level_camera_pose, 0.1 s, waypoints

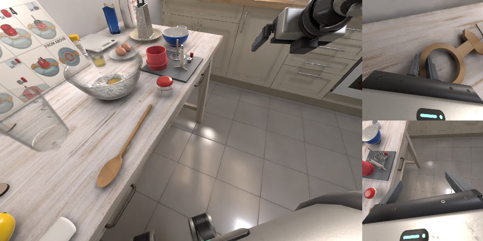R 257 178 402, 8 71 70, 99 0 -11, 110. L -825 368 129, -38 72 58, 83 0 56, 17. Base. Head -16 50. Camera 385, 0 76 65, 100 0 0
R564544350508571570599500489110 L294592282462572558583500556017 B500500500 E500500

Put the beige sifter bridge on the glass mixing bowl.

R564544350507571570599500489110 L294591282462572558583500555000 E502499
